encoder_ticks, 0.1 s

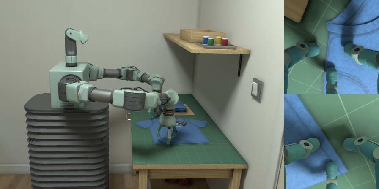R joints 93 36 -102 89 -116 95 -8, 547 -206 21, 0 0 -100, -85 -53 0, 41, tips 0 -29 147, 24 14 146, -25 14 146. L joints 82 32 -84 93 -133 111 -4, 533 160 21, 1 -1 -100, 88 -47 1, 41, tips 0 29 147, 25 -14 147, -25 -14 147. Torso joints 254. Base. Camera 301 -1573 672, 7 96 -28, 100 -7 3
3107,2453,883,3062,724,3132,1961,41,0,-29,147,24,14,146,-25,14,146,2979,2416,1088,3105,532,3309,2004,41,0,29,147,25,-14,147,-25,-14,147,254,0,0,2048

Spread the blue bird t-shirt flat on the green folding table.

3102,2453,883,3061,722,3128,1962,41,0,-29,147,25,14,147,-24,14,147,2974,2416,1087,3104,530,3304,2006,41,0,29,147,25,-14,147,-25,-14,147,254,0,0,2048
